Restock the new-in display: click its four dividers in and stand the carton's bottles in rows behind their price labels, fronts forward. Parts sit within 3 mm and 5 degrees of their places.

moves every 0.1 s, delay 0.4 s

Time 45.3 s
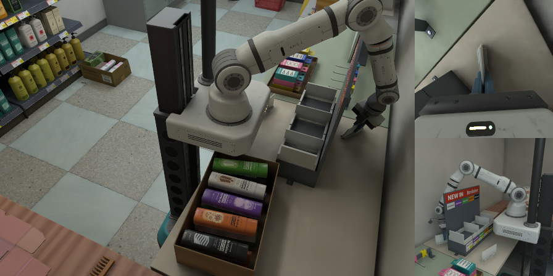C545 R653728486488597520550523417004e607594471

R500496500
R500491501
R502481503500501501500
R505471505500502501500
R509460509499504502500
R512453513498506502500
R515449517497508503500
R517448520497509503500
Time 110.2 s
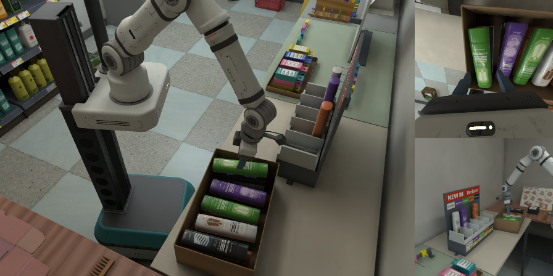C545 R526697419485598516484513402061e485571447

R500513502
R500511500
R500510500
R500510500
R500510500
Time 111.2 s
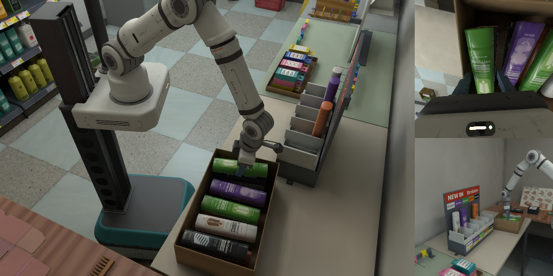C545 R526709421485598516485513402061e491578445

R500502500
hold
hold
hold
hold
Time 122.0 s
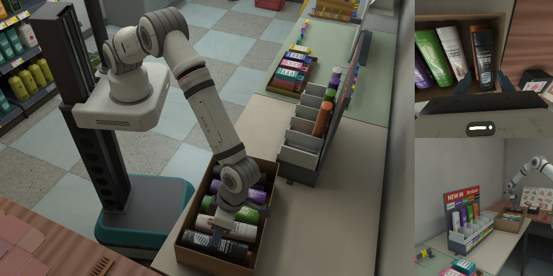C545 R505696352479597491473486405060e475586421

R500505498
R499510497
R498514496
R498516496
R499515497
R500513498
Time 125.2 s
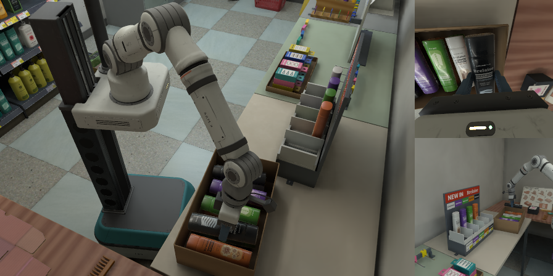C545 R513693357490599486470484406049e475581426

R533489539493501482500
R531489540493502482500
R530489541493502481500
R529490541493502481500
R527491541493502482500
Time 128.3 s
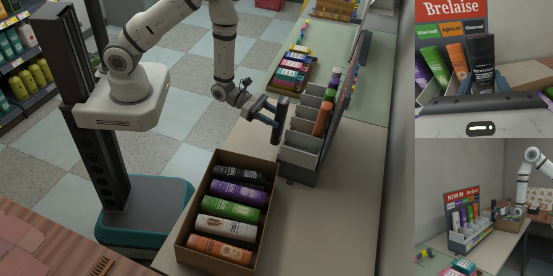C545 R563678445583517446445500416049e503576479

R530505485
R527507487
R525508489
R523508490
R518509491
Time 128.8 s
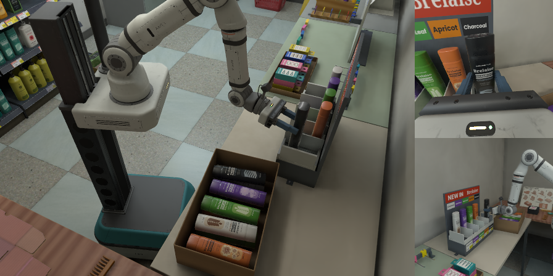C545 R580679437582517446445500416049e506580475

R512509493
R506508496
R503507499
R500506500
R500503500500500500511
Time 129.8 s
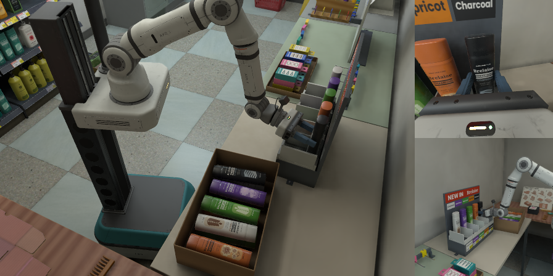C545 R591686432583517446445500416056e511590471

R495499503
R489498507
R480496512501500500500
R473494515502501499500
R468494511504502499500
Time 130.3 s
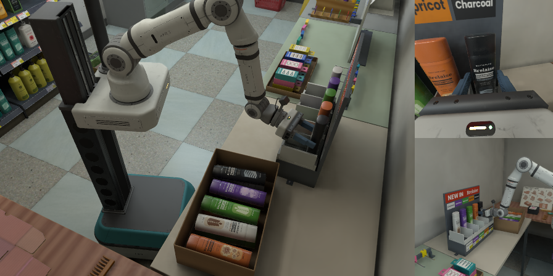C545 R591687432583517446445499416060e511589471

R468495504507504499500
R471497493511507498500
R475499484514509497500
R479501479516509496500
R481502477517510496500
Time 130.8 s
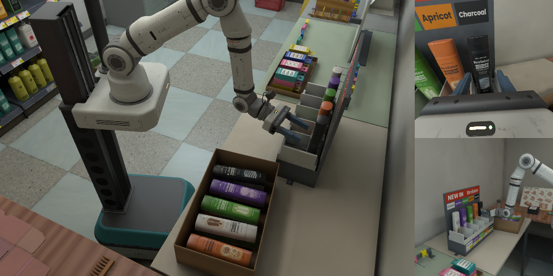C545 R577684437581520445443505418060e508583474

R482502479517510496500
R482502480516510496500
R483503482516510495500
R483504482517510495500
R484504484517511495500
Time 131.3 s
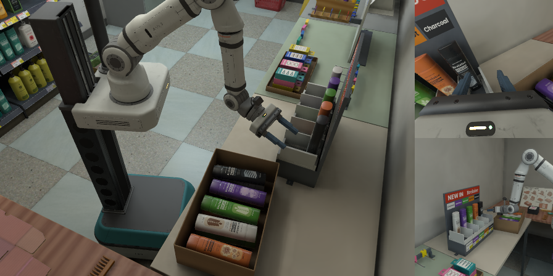C545 R566685427573531439432530433060e502577470

R484504484516511495500
R484504486515511495500
R484505487516511495500
R485505488516511495500
R485504488515511495500
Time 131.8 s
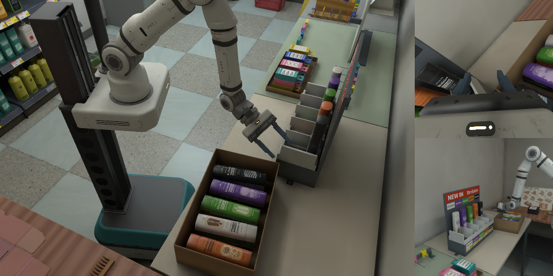C545 R558687418565543438426553459060e496572465

R486504489515511495500
R486505490515511495500
R487505491515512495500
R487505492515512495500
R488504493515512495500
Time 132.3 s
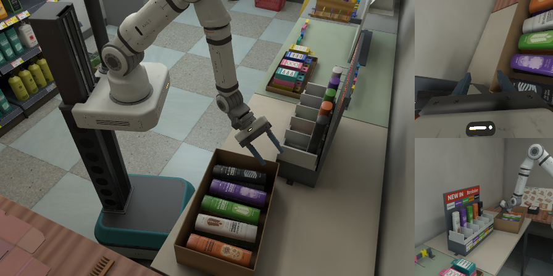C545 R550689412558555439426567490060e491569460

R487505493515512495500
R488505493515512495500
R489505494515513495500
R489505495514513496500
R489505496514513496500
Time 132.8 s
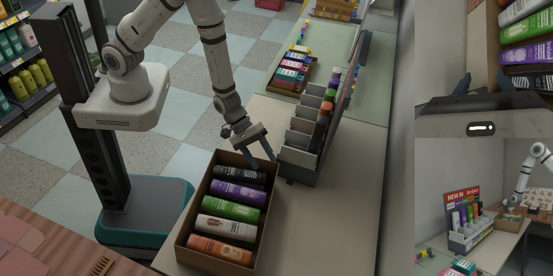C545 R544692408551566444434571524060e486566457

R489504496514513496500
R490504496514513496500
R491504497514513497500
R491504497514514497500
R491504498514514497500
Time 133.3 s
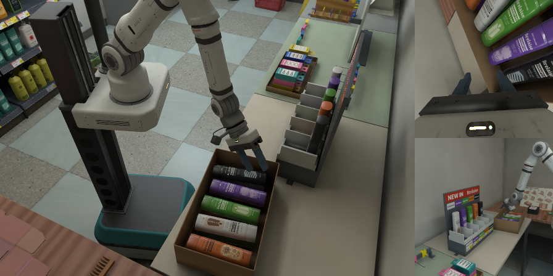C545 R538695405544576452449565556060e482565454

R491504498514514498503
R491504498514514498500
R491504499513515499500
R491504499513515499500
R492503499513515499500
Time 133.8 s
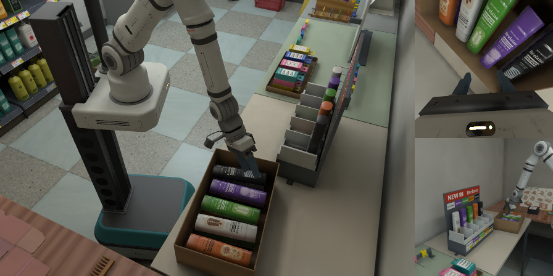C545 R533697403538584462469550580060e479564451

R492504499513514500500
R492503499512514500500
R492503499512515501500
R492503499512516502500
R492504499512516503500
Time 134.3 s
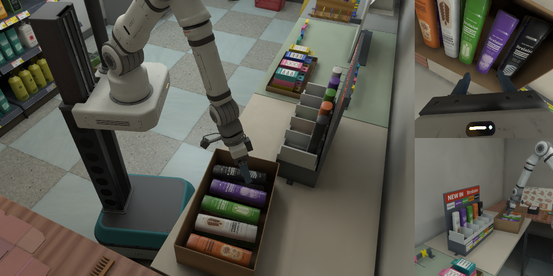C545 R529699403530592474493530595063e477564448

R493505500512515503500
R494508500510514503500
R494511500508512503500
R496512500506509503500
R497511500504505502500
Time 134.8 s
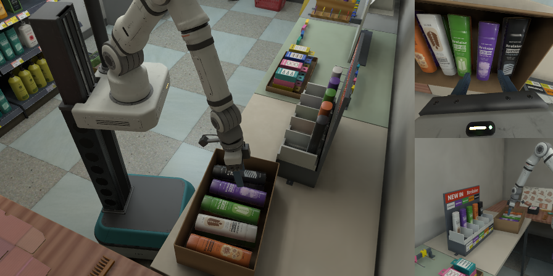C545 R525701402522597487519509598063e476566445

R499507500
R500503500501501500500
hold
hold
R500503500
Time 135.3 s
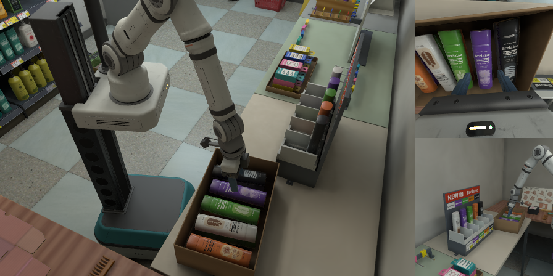C545 R523706402516598494532501595063e478570441

R500506500
R500510500
R500514500
R500518500
R500520499500499500500
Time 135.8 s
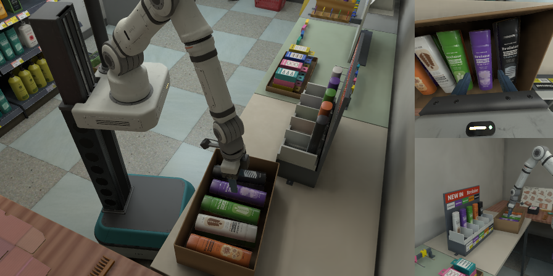C545 R523707402516598494533500594063e479571440

R500519499
R500518500
R500515500
R500513500
R499509500
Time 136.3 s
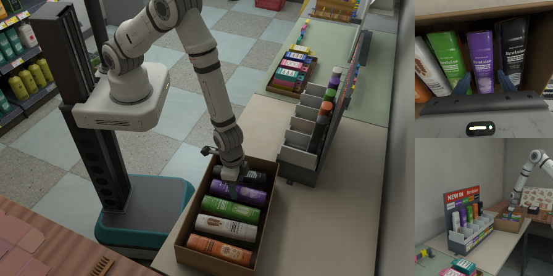C545 R523716402516598494532500595063e483577436

R499506501500500500481
R500502500
R500501500
hold
R500500500
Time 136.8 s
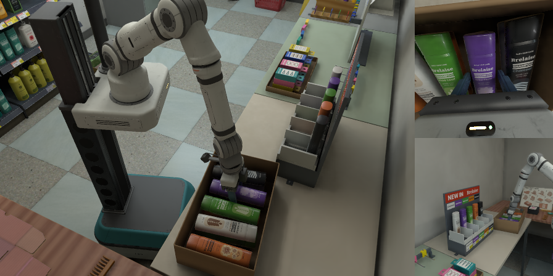C545 R523722402517598494532500595063e485581434

hold
R500500500500500500494
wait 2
R500497500
R500493500
R500484500
R500474500
R500462501
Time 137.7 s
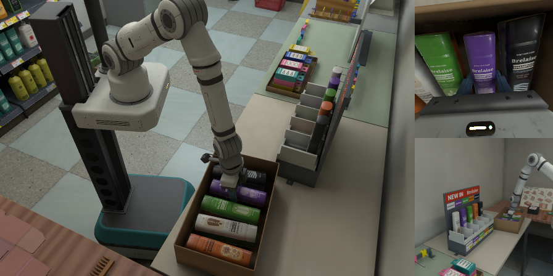C545 R523722402516598494532500595049e485581434

R500455501499499499500
R501455503498497499500
R503460506497495498500
R507468509495492497500
R510477512493488497500
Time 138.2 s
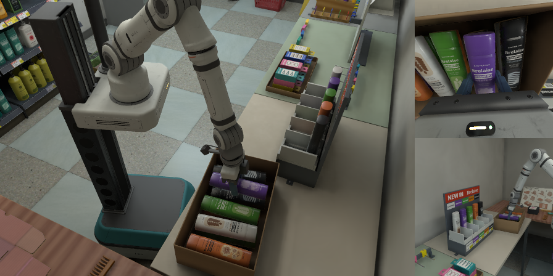C545 R523708402517598494531501595048e479571440

R512486516492486497500
R514492517491484496500
R514495518490483496500
R513495518490483497500
R513496518489484497500
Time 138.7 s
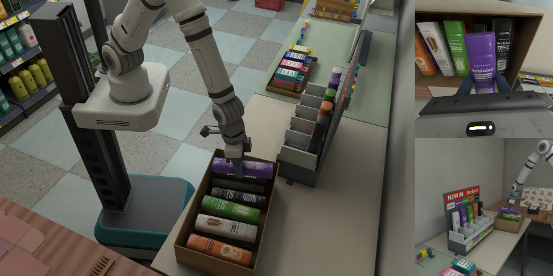C545 R527693408523597487515509598048e474561450

R514496518489484497500
R514496518489484498500
R513496518489484499500
R513496518488484499500
R513496518488484500500
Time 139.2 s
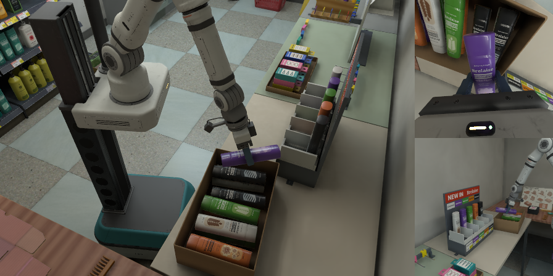C545 R534692417533592478488527595049e475558457

R513496517488484500500
R512496517488485500500
R511496517487485500500
R512496518487485500500
R512496517487485501500
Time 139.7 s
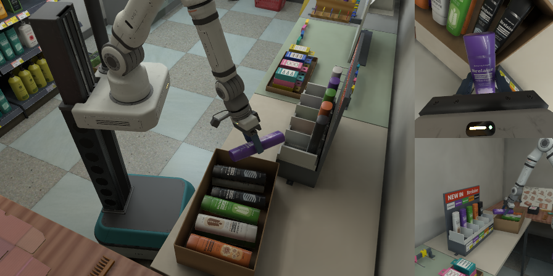C545 R541690426542586470462546580049e478558464

R512496517487485501500
R512496517487485501500
R512496517486486501500
R512496517486486502500
R512495518486486502500
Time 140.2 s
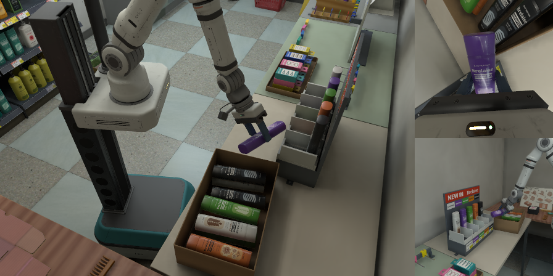C545 R547688435550578463443562555049e481558470

R512495518486487502500
R512495518486487502500
R513496518485487502500
R513495518485487501500
R513495519485487501500
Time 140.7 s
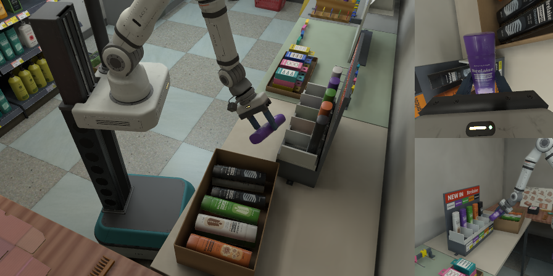C545 R553686444557570458431569522049e485559477

R513495520485487502500
R513495520484488502500
R514495520484488502500
R514495521484488502500
R514495522484489502500
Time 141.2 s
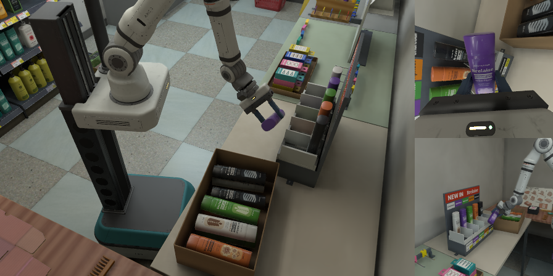C545 R560684453566560455428568487049e490562484

R514495523484489502500
R514495524484489502500
R514496524484489501500
R514495524483490501500
R515495525483490501500
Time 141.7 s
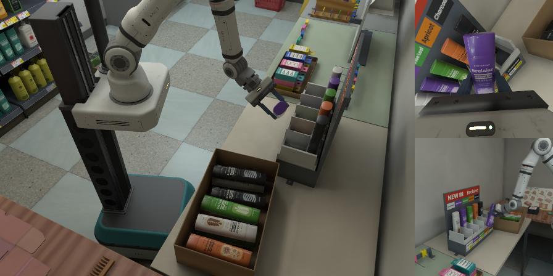C545 R568682465573549453432557454049e494565492

R515495527483490501500
R515495528482490501500
R515496528482491500500
R516496529482492500500
R516496529482492500500
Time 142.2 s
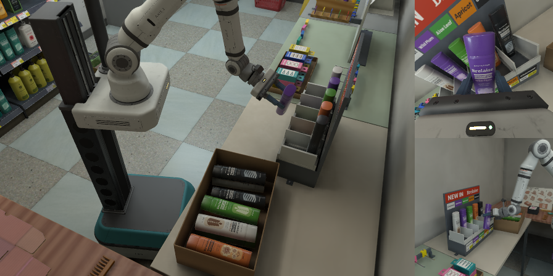C545 R575680478581537454442537428049e498570501

R515496528484493500500
R514497525486494499500
R512497519489495499500
R509497513491496499500
R504498506495498500500
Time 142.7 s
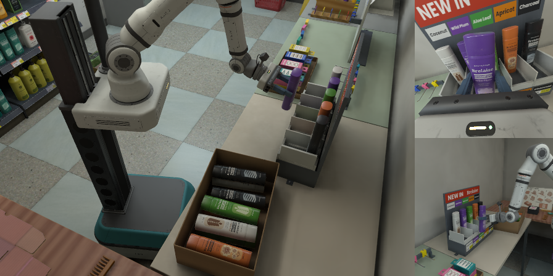C545 R583678492587523456453511412049e502577511

R502499503
hold
hold
hold
hold
